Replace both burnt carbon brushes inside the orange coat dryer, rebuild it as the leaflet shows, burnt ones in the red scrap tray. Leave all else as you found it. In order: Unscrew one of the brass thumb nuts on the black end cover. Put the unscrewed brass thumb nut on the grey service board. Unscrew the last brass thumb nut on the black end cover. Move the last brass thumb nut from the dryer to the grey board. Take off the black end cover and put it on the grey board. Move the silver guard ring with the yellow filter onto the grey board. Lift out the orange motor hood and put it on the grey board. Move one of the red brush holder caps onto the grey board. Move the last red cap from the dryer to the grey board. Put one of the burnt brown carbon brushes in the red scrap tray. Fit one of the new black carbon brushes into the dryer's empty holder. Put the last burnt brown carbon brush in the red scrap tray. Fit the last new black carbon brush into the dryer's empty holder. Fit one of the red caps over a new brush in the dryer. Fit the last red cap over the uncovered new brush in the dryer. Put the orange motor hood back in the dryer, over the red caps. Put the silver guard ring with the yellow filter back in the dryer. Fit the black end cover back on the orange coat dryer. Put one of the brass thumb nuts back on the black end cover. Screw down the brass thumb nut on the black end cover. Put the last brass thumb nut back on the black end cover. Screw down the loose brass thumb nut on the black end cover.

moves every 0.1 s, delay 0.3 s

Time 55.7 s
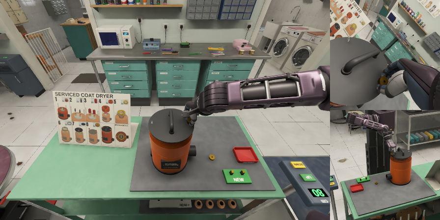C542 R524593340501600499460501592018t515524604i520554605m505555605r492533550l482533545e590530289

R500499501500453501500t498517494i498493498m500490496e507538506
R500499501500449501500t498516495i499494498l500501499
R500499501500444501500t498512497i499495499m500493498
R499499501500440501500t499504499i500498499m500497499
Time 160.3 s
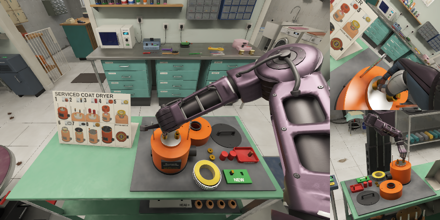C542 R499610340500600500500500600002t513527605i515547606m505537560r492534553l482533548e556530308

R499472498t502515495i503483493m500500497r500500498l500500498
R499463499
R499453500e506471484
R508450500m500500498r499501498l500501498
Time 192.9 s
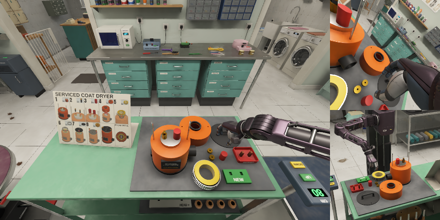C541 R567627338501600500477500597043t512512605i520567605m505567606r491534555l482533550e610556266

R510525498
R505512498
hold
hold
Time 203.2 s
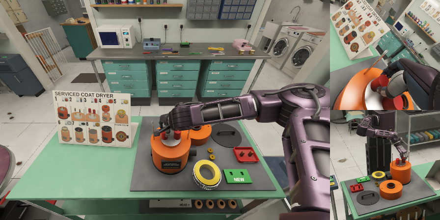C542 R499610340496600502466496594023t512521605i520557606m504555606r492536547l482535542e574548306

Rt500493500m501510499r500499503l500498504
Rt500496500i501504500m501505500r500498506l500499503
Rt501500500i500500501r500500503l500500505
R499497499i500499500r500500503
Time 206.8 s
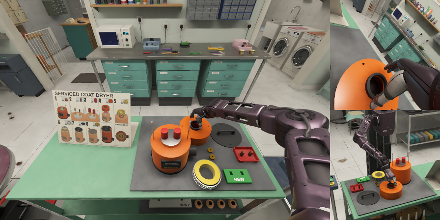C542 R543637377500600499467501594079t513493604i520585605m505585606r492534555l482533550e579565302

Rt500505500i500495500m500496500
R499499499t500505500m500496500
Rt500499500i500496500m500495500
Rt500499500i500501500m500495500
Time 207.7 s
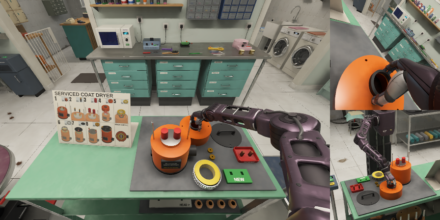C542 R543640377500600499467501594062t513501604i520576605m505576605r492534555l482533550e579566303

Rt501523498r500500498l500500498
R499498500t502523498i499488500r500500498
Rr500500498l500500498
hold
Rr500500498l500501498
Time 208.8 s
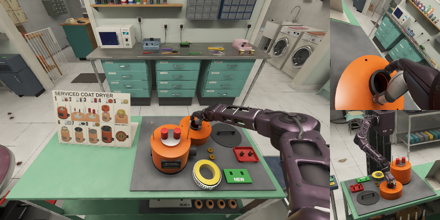C542 R543640377500600499466501594059t512503605i520574606m505575605r492533549l482534544e579566303

R498440497
R498438498
R498439497
R496438497
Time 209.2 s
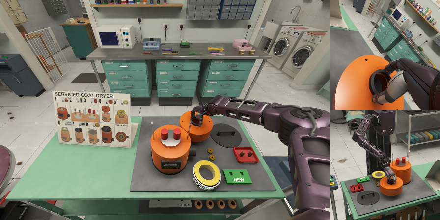C542 R543623377500600500467500594059t513503605i520575606m505575605r491535548l482535543e583557301

R495439495e503471494
R493439493
R492440492
R490440491
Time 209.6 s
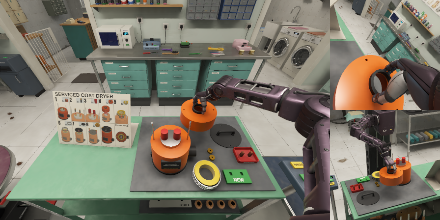C542 R542600376500600500467500594059t513503605i520575606m505575605r491535547l482535543e585546298

R485445486
R478453478e498477494
R470466469e499479493
R463481462e499483494
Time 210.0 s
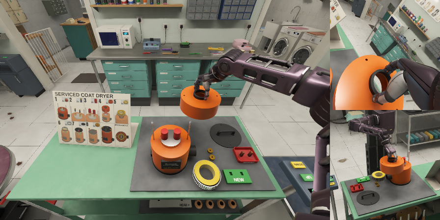C542 R538577373500600500467500594059t513503605i520575606m505575605r491535547l482535543e585536296

R459493458499499500500e497486496
R458499458e494488499
R459501458e491488501
R459502459
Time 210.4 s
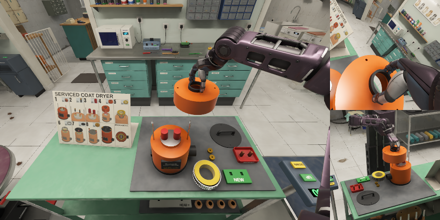C542 R527569362500600500467500594059t513503605i520575606m505575605r491535547l482535543e584529294

R463503463
R470505470
R480504480
R491502490
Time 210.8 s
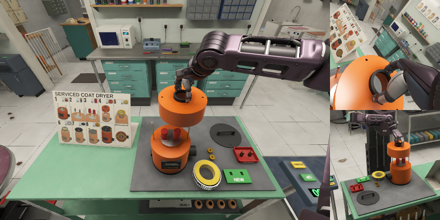C542 R510570345500600499466501594059t513503605i520575606m505575605r491535547l482535543e580525295

hold
hold
hold
R498498498t500523498m501489499r500501499
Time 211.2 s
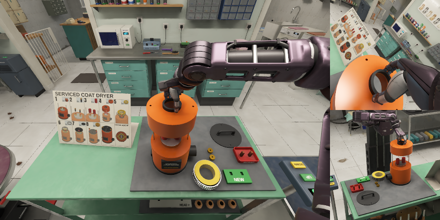C542 R505572340500600499466501594059t513503605i520575606m505575605r491535547l482535543e578524296

hold
R499499498500499500500
R499501498500498500500
R499503497500498500500
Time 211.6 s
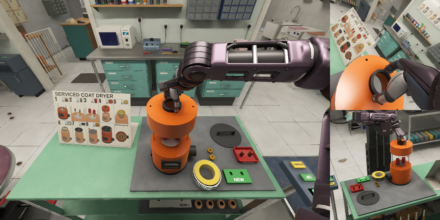C542 R505572340500600499466501594059t513503605i520575606m505575605r491536547l482535543e578524297

R499503498
R499503498
R499503499
R499503498
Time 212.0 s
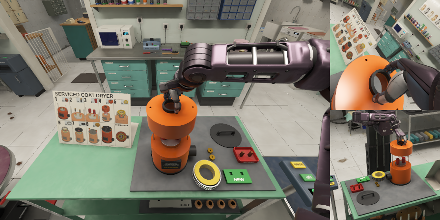C542 R505573340500600498464501593059t513503605i520575606m505575606r491536547l482535542e578525297

hold
hold
hold
R499500499
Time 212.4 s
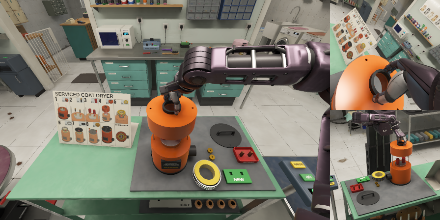C541 R505574340500600499464501593059t512503605i520575606m505575606r491536547l482535542e578526297

R499498499
R499495499
R499493499
hold
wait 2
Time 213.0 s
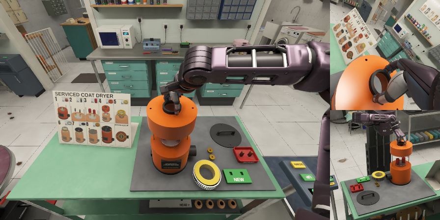C542 R505573340500600498464501593059t512503605i520575606m505575606r491536547l482535542e578525297

Rt502523498i498488499
hold
hold
hold
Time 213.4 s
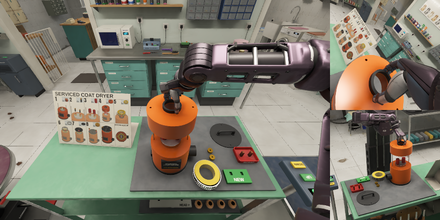C542 R505573340500600499464501593059t512503605i520575606m505575606r491536547l482535542e578525297

R499498498
hold
R499498498
hold
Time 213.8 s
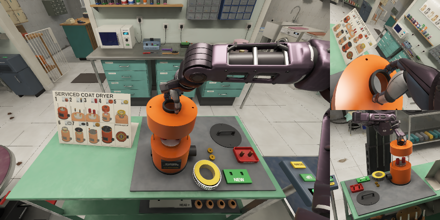C542 R505573340500600499464501593059t513503605i520575605m505575606r491536547l482535542e578525297

hold
R498499498501500499500
R498500498501500498500
R499501498501500498500
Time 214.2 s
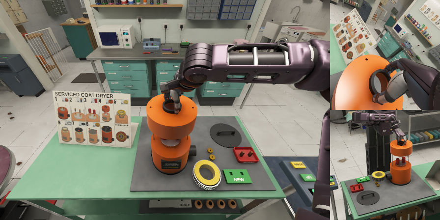C542 R505573340500600499464501593059t513503605i520575605m505575606r491536547l482535542e578525296

R499502499
R499503499
R499503498
R499502498
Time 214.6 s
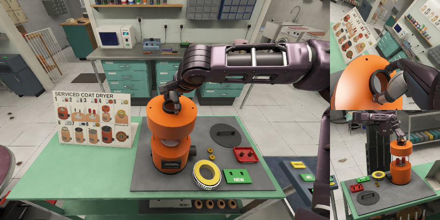C542 R506573340502600500464501593059t513503605i520575605m505575606r491536547l482535542e578525297

hold
hold
hold
hold
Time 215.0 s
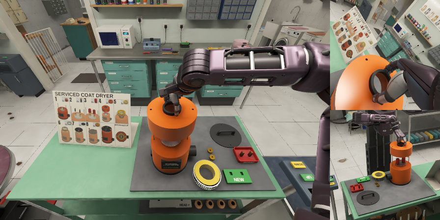C542 R506575340502600500464501593059t513503605i520575605m505575606r491536547l482535542e578526297

R499507498e499500501
R499515498e499504502
R498513498
R499505499
hold
R499498498
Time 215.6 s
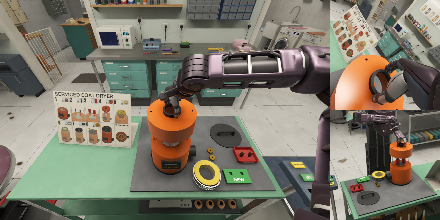C542 R505580340502600500464501593059t513503605i520575605m505575606r491536547l482535542e578527298

hold
R499503498
R499515499
R499528499
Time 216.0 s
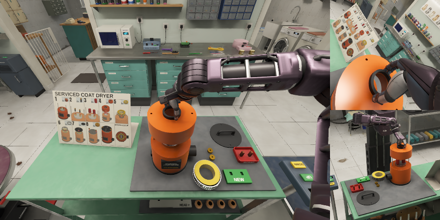C542 R505580340502600500464501593059t513503605i520575605m505575606r491536547l482535542e578527298

R499536499
R499536498
R499534498e498517507
R498528498e497514506
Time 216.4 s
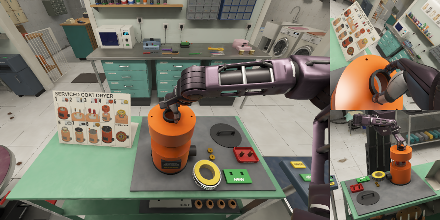C542 R506589340502600500464501593059t513503605i520575605m505575606r491536547l482535542e578532300

R499520498e498511504
R499514498t500514499i499493500m500493499e498509503
R499507498t500502500i500499500m500499500
R499502498t500498500i500502500m500502500
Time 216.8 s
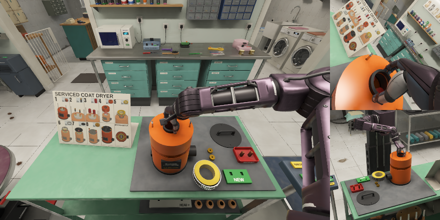C542 R505602340502600500464501593059t513503605i520575605m505575606r491536547l482535542e577539303

Rt500497500i500504500m500504500
R499501499t500493500i500508500m500508500r500499501l500500501
Rt500493500i500508500m500509500r500498503
Ri500505500r500499505l500499503
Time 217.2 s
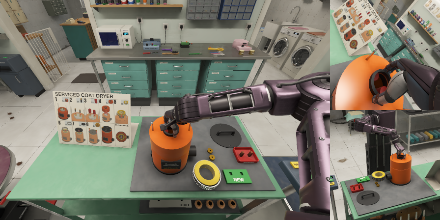C542 R505604340502600500464501593064t513501604i520577605m505578606r491536547l482535542e577540303

R499499499m500505499l501498505
R499489499r500500502
R499474499t500504500i500496500m500499500r500499504l501499504
R502460500500502500500t500513500i500487500m500488500l500500503
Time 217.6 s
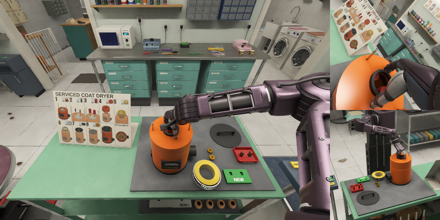C541 R505604340502600500464501593079t513494604i520585605m505586605r491534551l482534546e577540303

R506454500500503500500m500487500r500500503l500500502
R522463502500505500500t500511500i500489500m500488500e516481482
R540478504500506500500t500510500i500493500m500488500
R553491505500506500500t500506500i500495500m500490500
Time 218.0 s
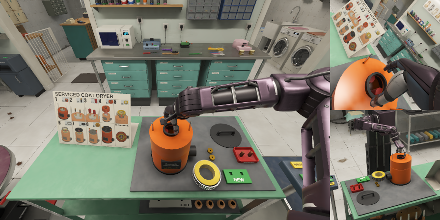C542 R506594340502600500465501594064t513502605i520576605m505580605r492533555l482533550e578533300

R556497506500505500500t500505500i500495500m500495500
R555501505500505500500t500501500i500499500m501500500
R554504505500506500500t500507499i500496500m500498500r500500499l500500499e532514468
R549516501500507499500t500501500i500499500m500499500r500500499l501500500e527516471
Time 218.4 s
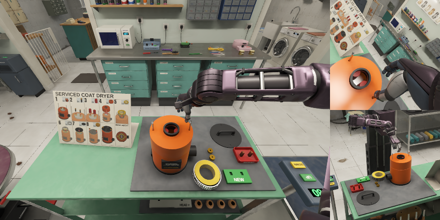C542 R522585342501600500472501596042t513512605i520567605m505566605r492534556l482533550e592534290

R541529496500507499500t500509498i499494499m500494499r500500499l500500499e522520476
R526542490500507500500t500498500i499500500m500499500r500500501l500500501e515522484
R512550487501506500500i500501500
R501554485501505500500
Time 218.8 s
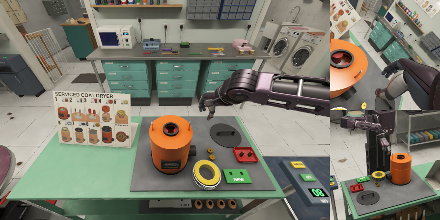C541 R544591343501600500481501598034t513517604i520563605m505564605r492534555l482533550e602540279

R498555484500505500500
R497554483500506500500
R497554483500506500500
R497554483500505500500l500500499e494523509
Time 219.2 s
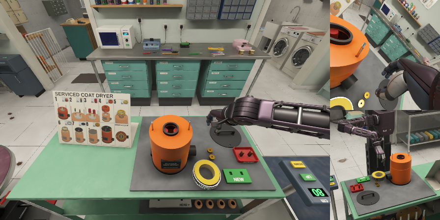C541 R548612337501600500489500599036t513515604i520564605m505564605r492534556l482533551e604549278

R498552485500505501500e493523509
R498545487501504501500e493521508
R498535489501503500500
R498520493500502500500
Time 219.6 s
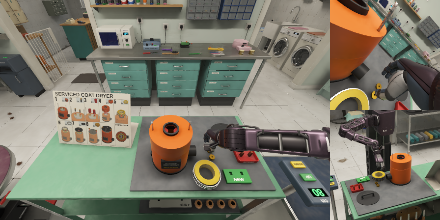C541 R547630332501600500495500600037t513515604i520564605m505564605r492534556l482533550e602558281

R499508496
hold
hold
hold
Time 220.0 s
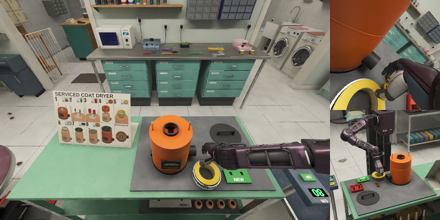C541 R547642328500600500499500600037t513514604i520564605m505564605r492534556l482533550e601563283

hold
R499500500
R499500501
hold
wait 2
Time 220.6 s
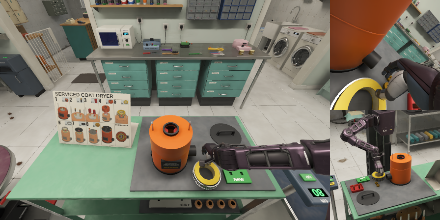C541 R547643328500600500499500600037t513514604i520564605m505564605r492534556l482533550e601563283

R500512500
R500524499500501499500
R499529499
R498523500t500505500i500495500m500495500
